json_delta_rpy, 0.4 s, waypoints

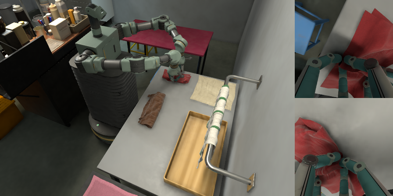R 557 101 791, 1 10 -99, -87 -50 -6, 16, tips 0 -17 143, -9 -3 142, -18 11 144. L 554 206 793, 0 -10 -99, 87 -49 5, 6, tips 0 9 145, 12 -7 144, -7 -7 144. Base. Camera 860 -953 1769, -31 61 -73, 91 41 -4

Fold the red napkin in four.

{"right": {"position": {"x": -0.4, "y": 2.3, "z": -3.5}, "rotation": {"roll": 1.6, "pitch": 0.6, "yaw": 0.0}, "thumb": {"thumb_x": 0.0, "thumb_y": -0.5, "thumb_z": 0.5}, "index": {"index_x": 0.8, "index_y": -1.4, "index_z": -0.2}, "middle": {"middle_x": -0.7, "middle_y": -0.2, "middle_z": 0.4}}, "left": {"position": {"x": -0.5, "y": -2.9, "z": -3.5}, "rotation": {"roll": -1.8, "pitch": 0.3, "yaw": 0.0}, "grip": 0.00, "thumb": {"thumb_x": 0.0, "thumb_y": -2.4, "thumb_z": -1.1}, "index": {"index_x": -3.5, "index_y": 1.9, "index_z": -1.0}, "middle": {"middle_x": 2.0, "middle_y": 3.8, "middle_z": -1.5}}, "base": {"forward": 0.1, "left": 0.0, "turn_left": 0.0}}
